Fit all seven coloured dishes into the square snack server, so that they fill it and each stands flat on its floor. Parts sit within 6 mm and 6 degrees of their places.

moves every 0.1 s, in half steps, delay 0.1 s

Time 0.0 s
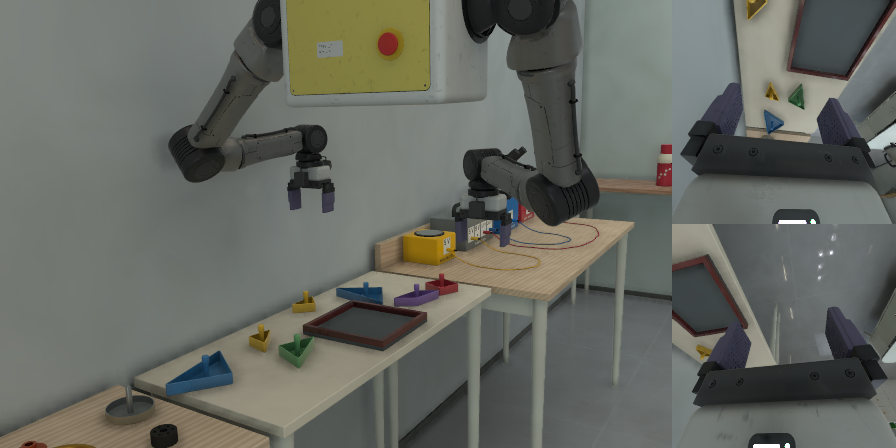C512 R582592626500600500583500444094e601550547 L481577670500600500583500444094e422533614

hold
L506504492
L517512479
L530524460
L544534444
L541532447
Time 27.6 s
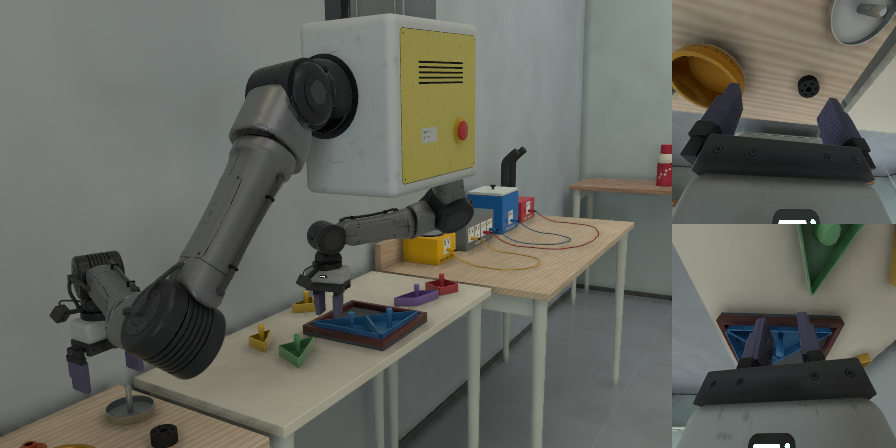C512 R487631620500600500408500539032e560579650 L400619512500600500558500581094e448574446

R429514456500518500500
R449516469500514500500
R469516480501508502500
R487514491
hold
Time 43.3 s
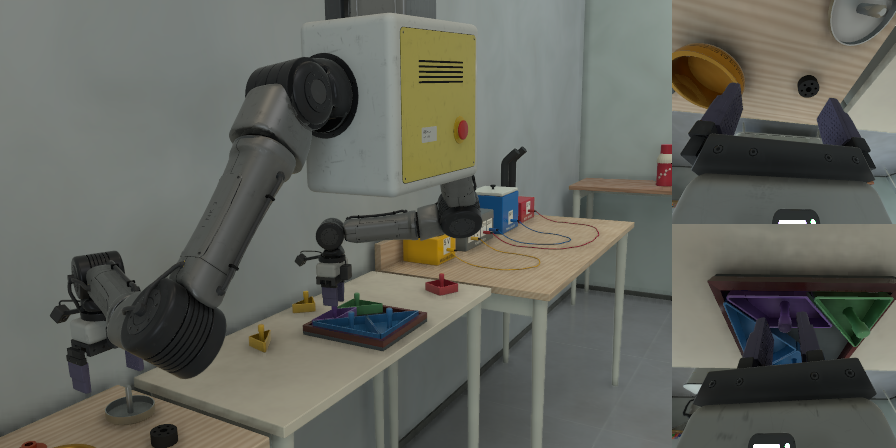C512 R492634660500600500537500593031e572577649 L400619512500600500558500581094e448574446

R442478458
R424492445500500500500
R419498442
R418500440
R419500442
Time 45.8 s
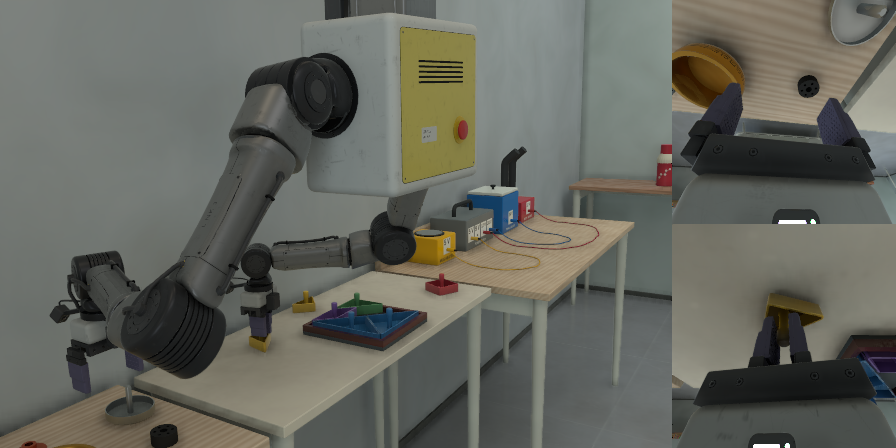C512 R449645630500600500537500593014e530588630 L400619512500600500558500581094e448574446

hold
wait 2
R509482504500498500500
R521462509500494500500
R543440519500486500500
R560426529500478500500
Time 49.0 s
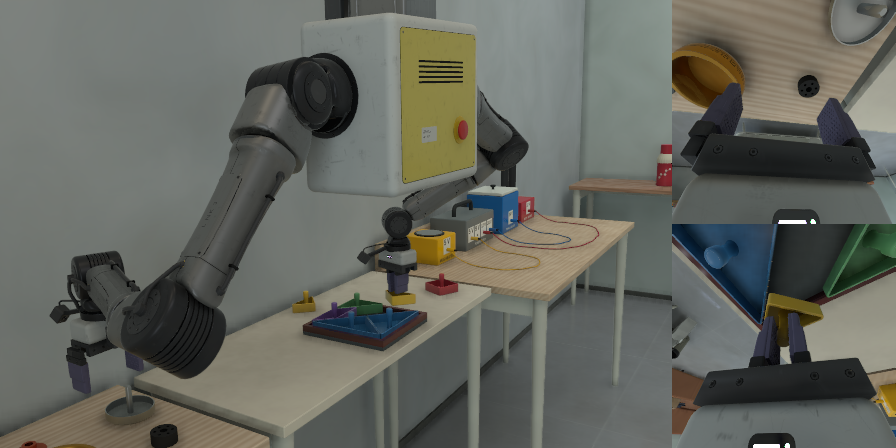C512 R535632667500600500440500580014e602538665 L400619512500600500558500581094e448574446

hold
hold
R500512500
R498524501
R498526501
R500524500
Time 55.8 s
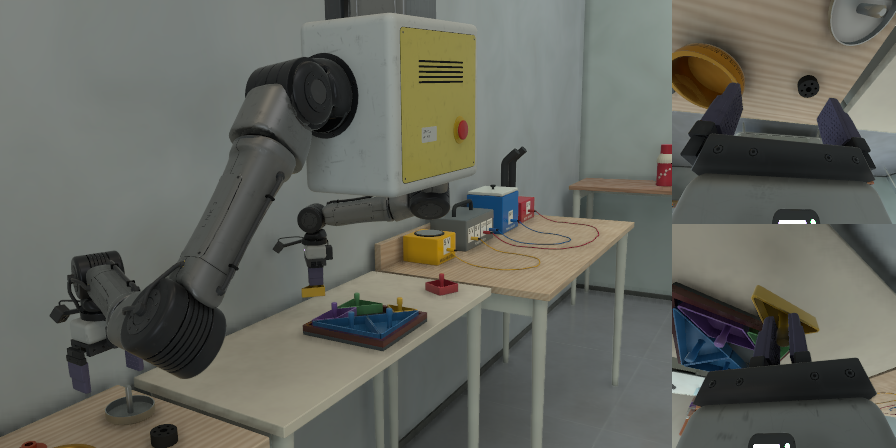C512 R483628686499600500487500599014e563566663 L400619512500600500558500581094e448574446

R560486439
R560500439498498501500
R560502439498498501500
R556502442
R553506445500498500500
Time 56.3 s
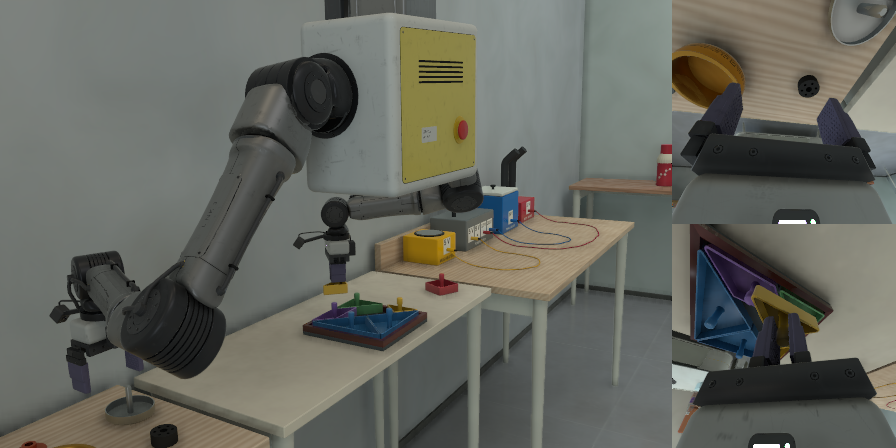C512 R499625670500600500485500599014e580563661 L400619512500600500558500581094e448574446

R542512457
R531520468
R516524483
R505526495
R502522499
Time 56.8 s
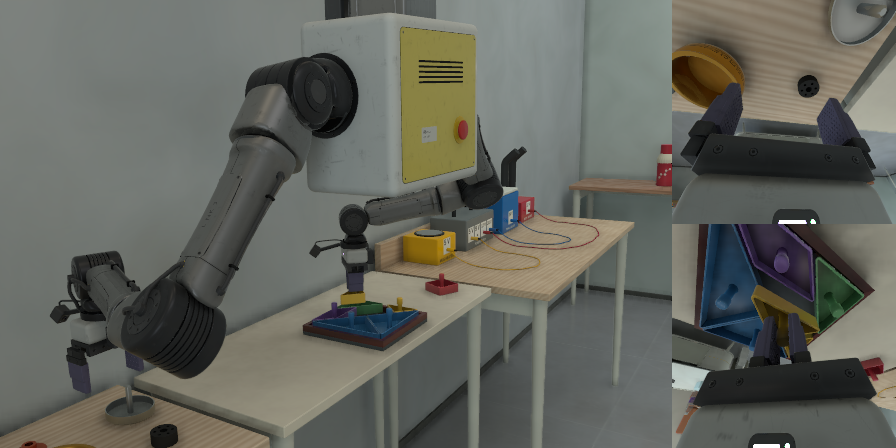C512 R507629661500600500484500599014e586562659 L400619512500600500558500581094e448574446

R500514500
R500508500
hold
hold
hold
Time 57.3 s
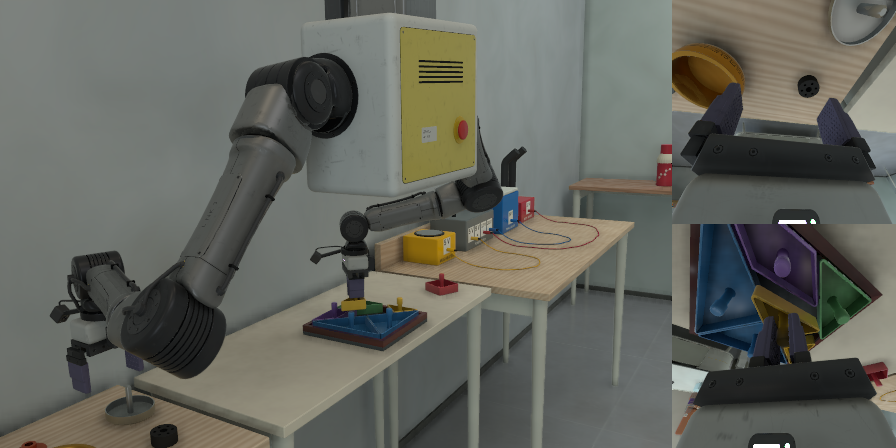C512 R507632661500600500484500599014e586563658 L400619512500600500558500581094e448574446

R500510500
R499522498
R499526498
R500524500
R498522501
R498522501
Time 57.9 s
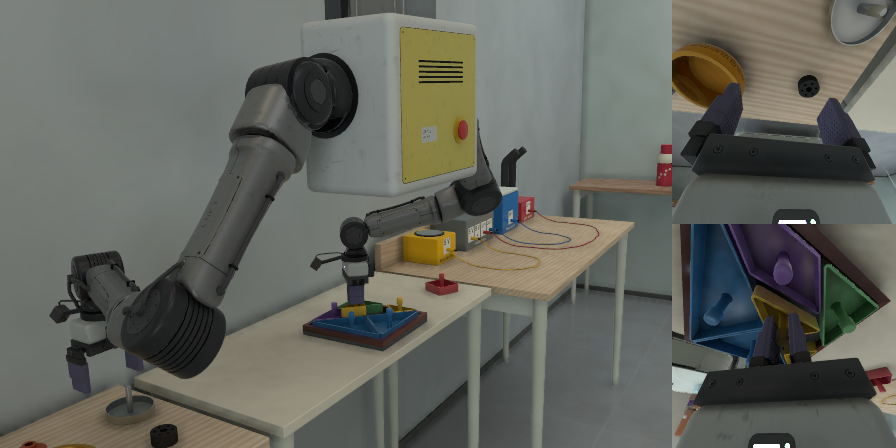C512 R507638661500600500484500599014e584566656 L400619512500600500558500581094e448574446

R495520497
R493516496
R493512496
R496510499
hold
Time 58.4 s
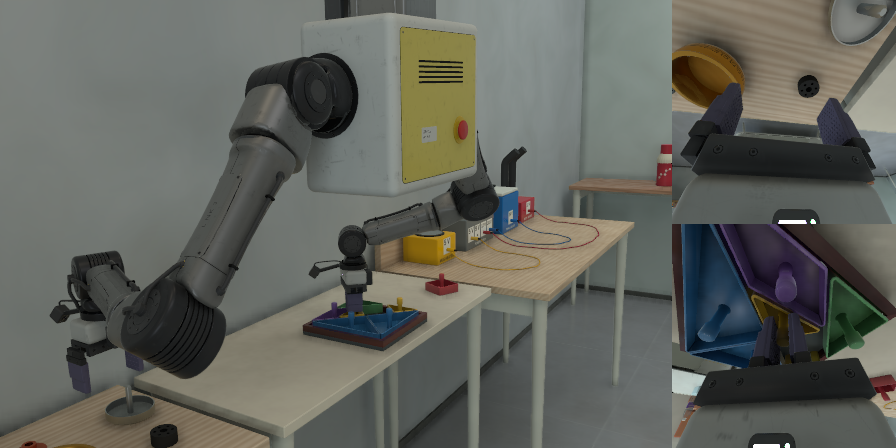C512 R506642660500600500484500599014e582568655 L400619512500600500558500581094e448574446

hold
hold
R500502500500500500518
hold
hold
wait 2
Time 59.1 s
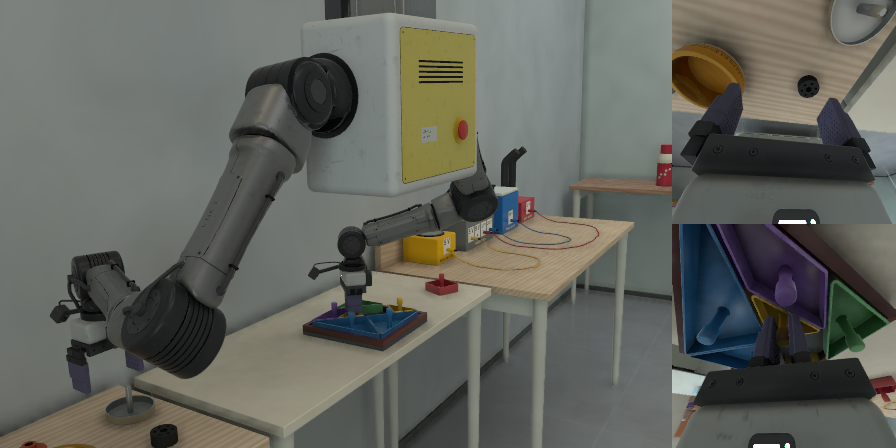C512 R506643661500600500484500599023e582568654 L400619512500600500558500581094e448574446

hold
hold
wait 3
R500484500
R501466502
R506452507
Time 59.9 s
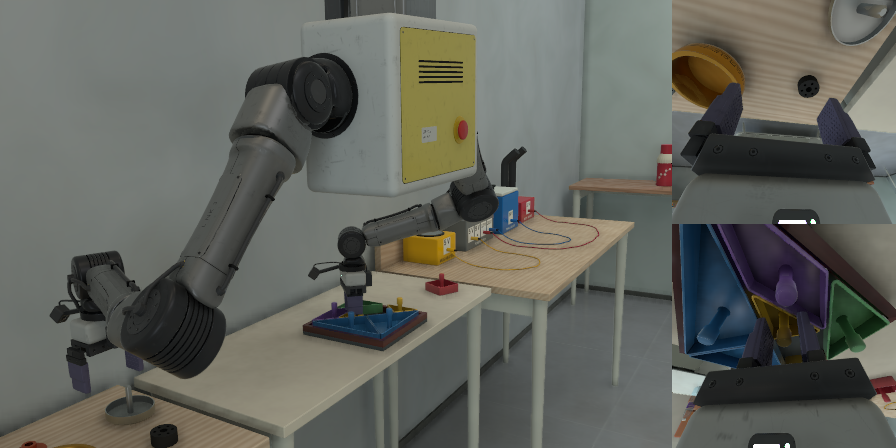C512 R506641660500600500484500599032e583567656 L400619512500600500558500581094e448574446

R515448515
R535460536
R556476559
R571490575
R577498582
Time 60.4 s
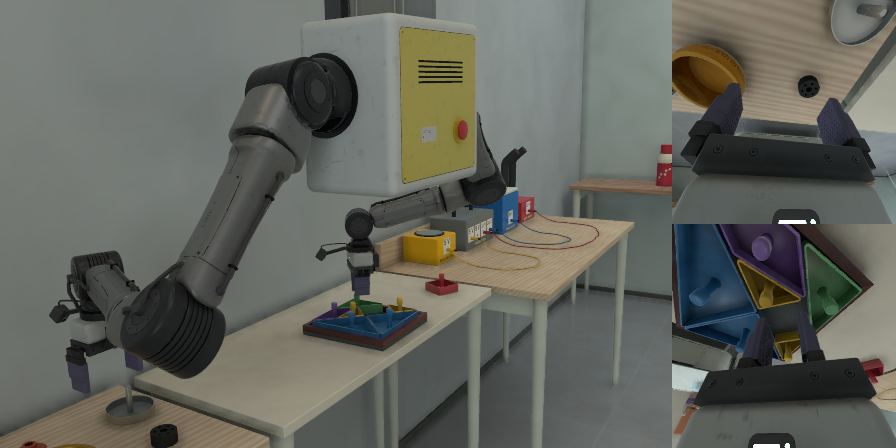C512 R514631670500600500484500599032e592554661 L400619512500600500558500581094e448574446

R577500582
R579500581
R579500581
R580500583
R577500582
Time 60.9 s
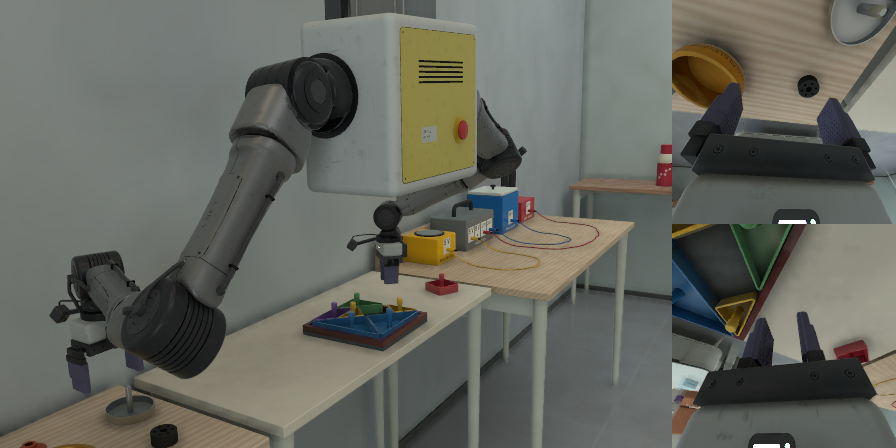C512 R535631691500600500484500599032e600539666 L400619512500600500558500581094e448574446

R577500582
R577502582
R579504581
R579506581
R577510582
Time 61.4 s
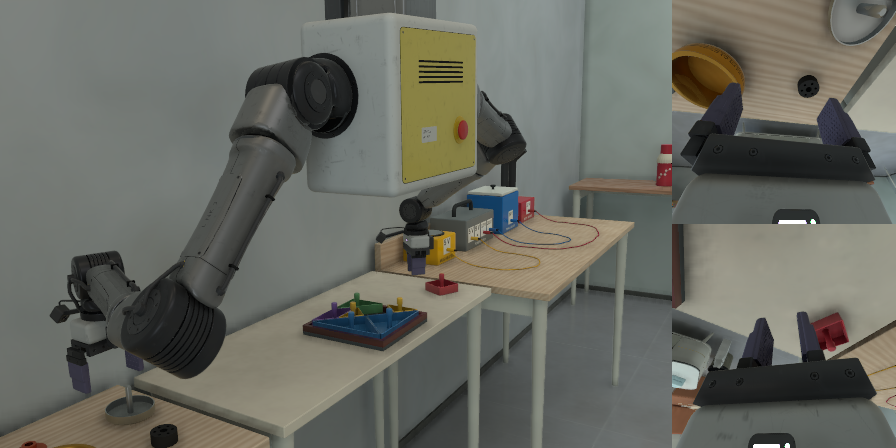C512 R556631713500600500484500599032e601535667 L400619512500600500558500581094e448574446

R571512575
R564514565
R547514547
R527514530
R511512516
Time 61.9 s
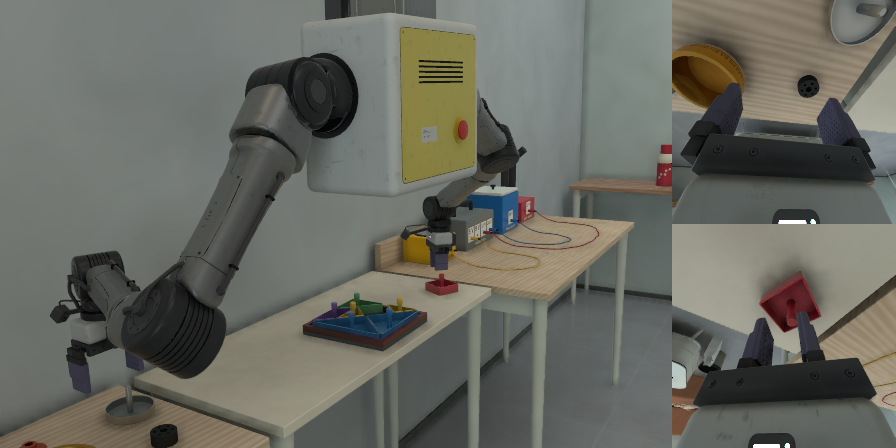C512 R573634730499600500484500599032e596543666 L400619512500600500558500581094e448574446

hold
R500504500
hold
hold
hold
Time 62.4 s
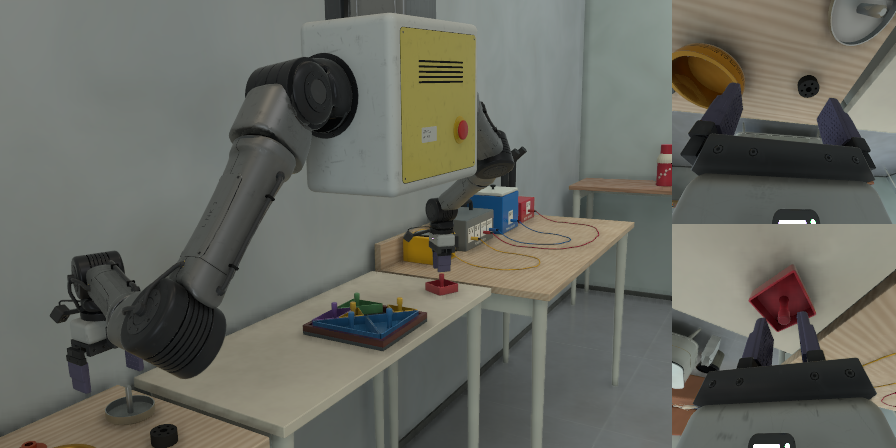C512 R573636731500600500484500599032e595544666 L400619512500600500558500581094e448574446

R500512500
R500526500
R500536500
R500536500500500500476
R500528500
R500520500
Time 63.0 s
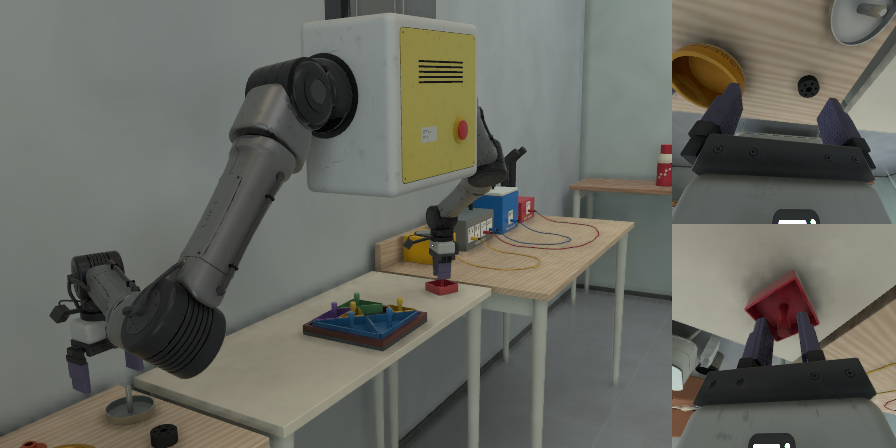C512 R573643731500600500484500599031e589551665 L400619512500600500558500581094e448574446

hold
R500504500
hold
hold
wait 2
R494484493
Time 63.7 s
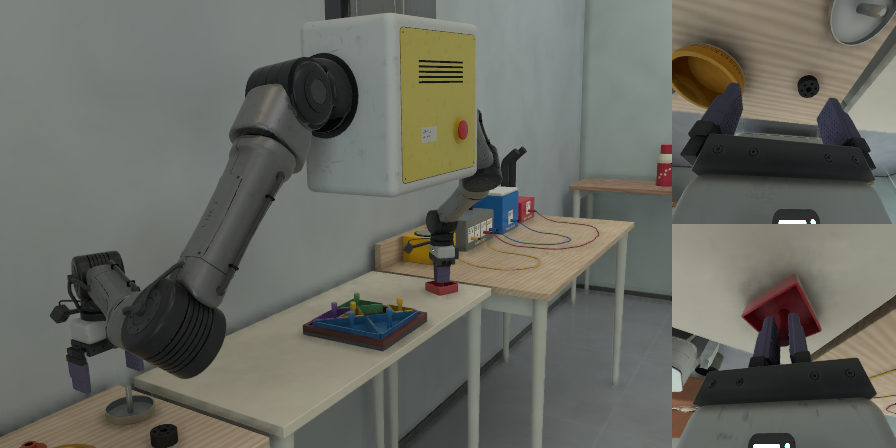C512 R573645731500600500484500599014e588552665 L400619512500600500558500581094e448574446

R487462485500502500500
R477436469500504500500
R462422455500506500500
R450424441498508501500
R446438436498510501500
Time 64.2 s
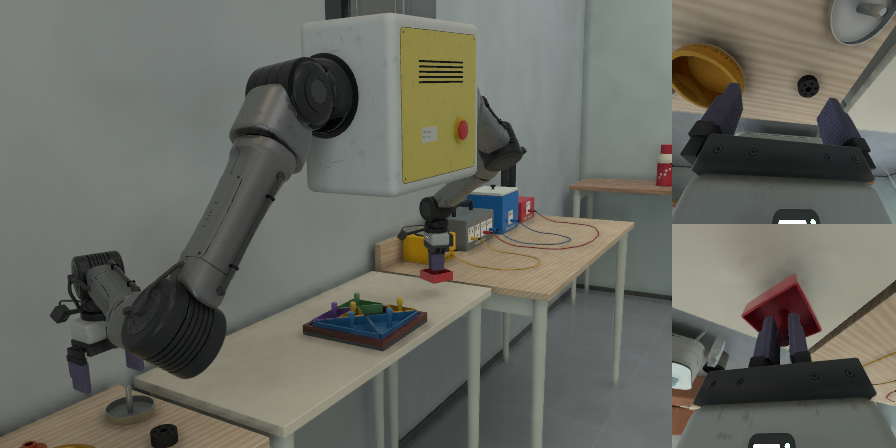C512 R566630722500600501488499599014e602534667 L400619512500600500558500581094e448574446

R448462434498510501500
R448484436498510501500
R448498436498508501500
R447498438500508500500
R449498438500508500500
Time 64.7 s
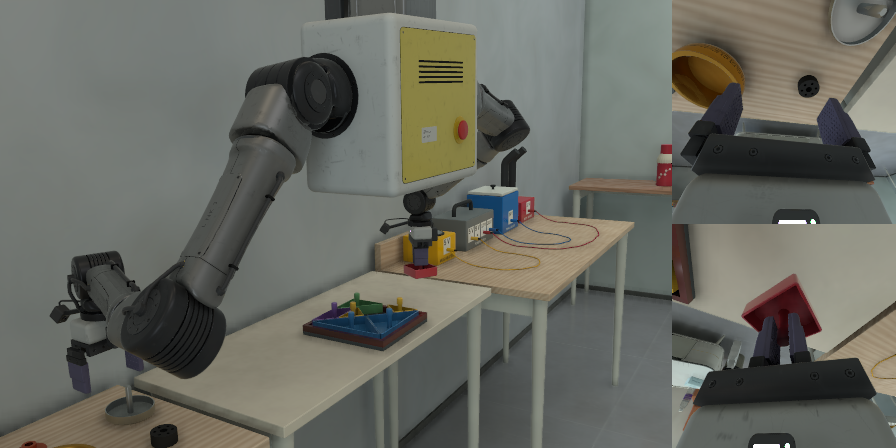C512 R552625705500600500496500600014e604527668 L400619512500600500558500581094e448574446

R450500440500510500500
R450500440499510502500
R449500438499508502500
R449500438500508500500
R449500438500508500500
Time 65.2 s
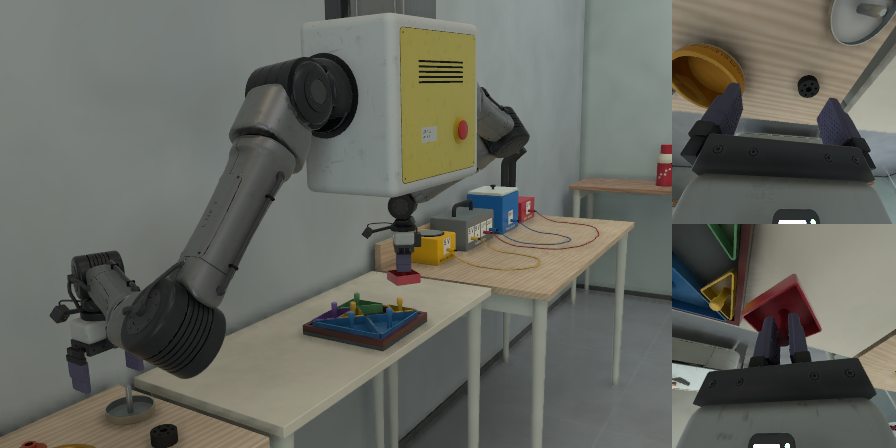C512 R539625689500600500505500600014e603533667 L400619512500600500558500581094e448574446

R450500440500508500500
R450502440500508500500
R450506440500510500500
R452510441498510501500
R459514449
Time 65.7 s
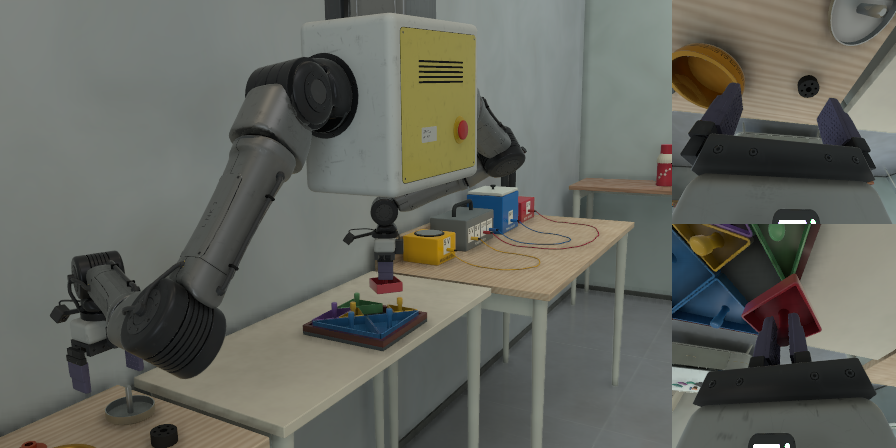C512 R525626673500600500513500599014e599545663 L400619512500600500558500581094e448574446

R466516460500504500500
R478516475500504500500
R490518486
R499516496
R500514500
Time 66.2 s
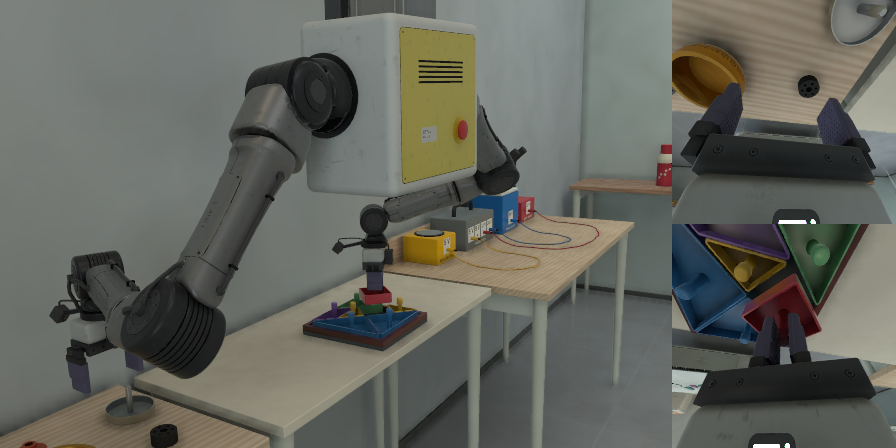C512 R520630667500600500516500599014e596553660 L400619512500600500558500581094e448574446

R500510500
R500506500
hold
R501500502
hold
hold
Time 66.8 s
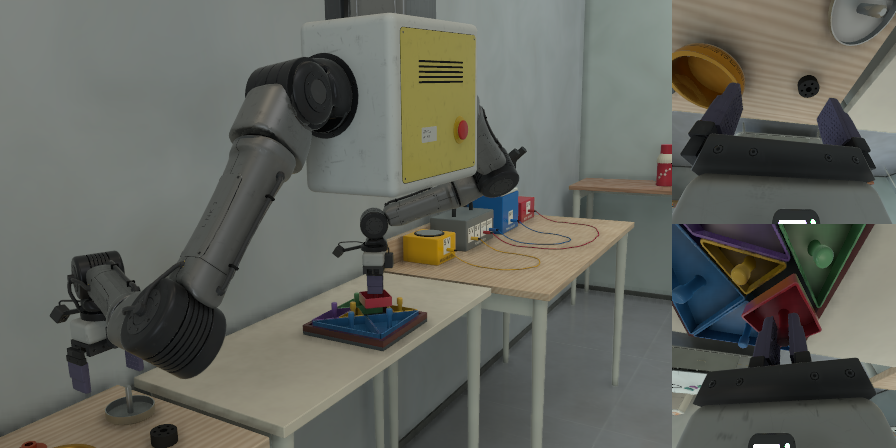C512 R520632667500600500516500599014e596554659 L400619512500600500558500581094e448574446

R500512500
R500524500
R500528500
R500524500
R500522500
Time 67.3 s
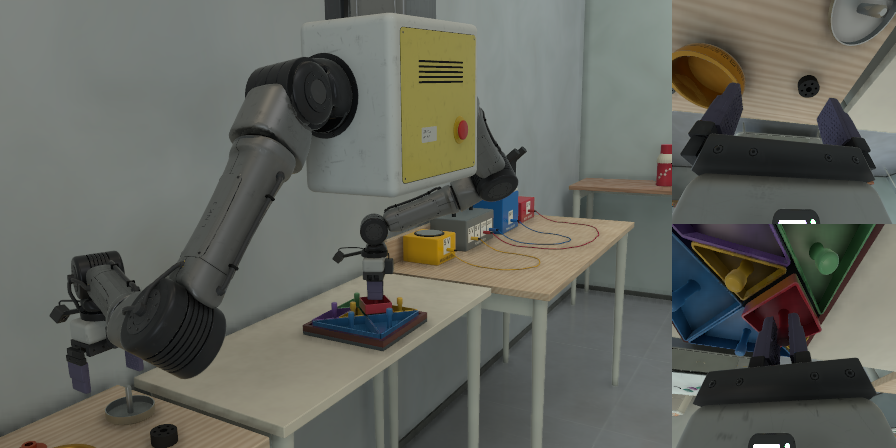C512 R520637667500600500516500599014e594557658 L400619512500600500558500581094e448574446

R500520500
R502518499
R502516501
R502514501
R501510502
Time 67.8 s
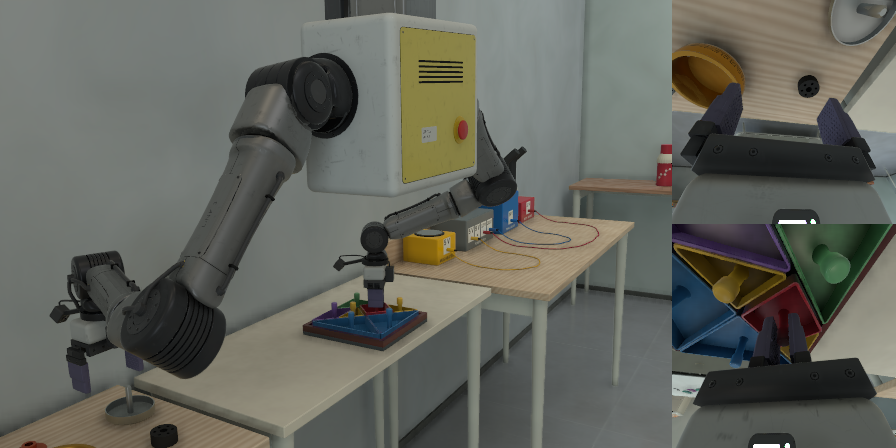C512 R521642667500600500516500599014e594560656 L400619512500600500558500581094e448574446

R500504500
hold
hold
R502502499500500500518
hold
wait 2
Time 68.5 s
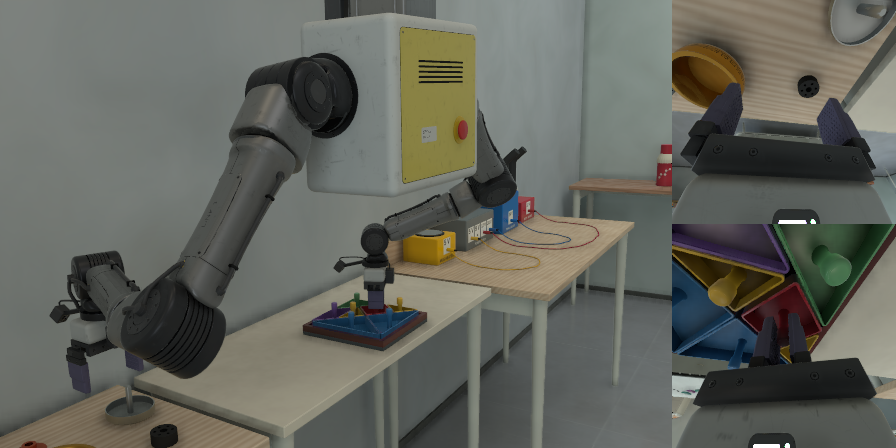C512 R521642667500600500516500599020e593560656 L400619512500600500558500581094e448574446

hold
hold
hold
hold
R500480500
R500460500
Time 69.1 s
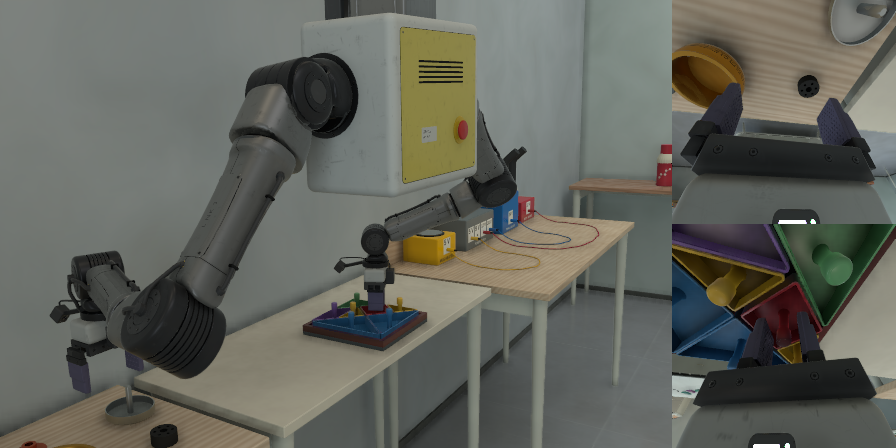C512 R521642667500600500516500599032e594559657 L400619512500600500558500581094e448574446

R501434502
R498416501
R498406501
R500412500
R500436500
